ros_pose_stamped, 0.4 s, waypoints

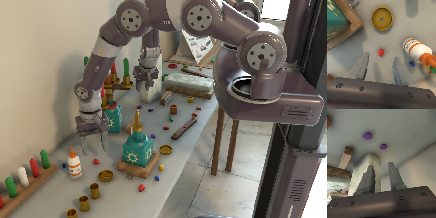R 436 -277 113, 22 -39 -89, 86 51 -1, 32. L 526 120 63, 1 0 -100, 86 51 1, 55. Base. Camera 211 874 659, 10 -87 -49, -99 -12 2
right_pose: {position: {x: 0.4361, y: -0.2766, z: 0.1135}, orientation: {x: 0.480, y: 0.846, z: -0.120, w: 0.199}}
right_gripper: {position: 0.0323}
left_pose: {position: {x: 0.5255, y: 0.1200, z: 0.0630}, orientation: {x: 0.496, y: 0.869, z: 0.003, w: 0.003}}
left_gripper: {position: 0.0551}
base: {forward: 0.0000, left: 0.0000, turn_left: 0.000}

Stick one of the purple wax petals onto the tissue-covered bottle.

right_pose: {position: {x: 0.4640, y: -0.3003, z: 0.0681}, orientation: {x: 0.522, y: 0.812, z: -0.136, w: 0.222}}
left_pose: {position: {x: 0.5253, y: 0.1199, z: 0.0632}, orientation: {x: 0.494, y: 0.869, z: 0.003, w: 0.003}}
base: {forward: 0.0000, left: -0.0001, turn_left: 0.000}
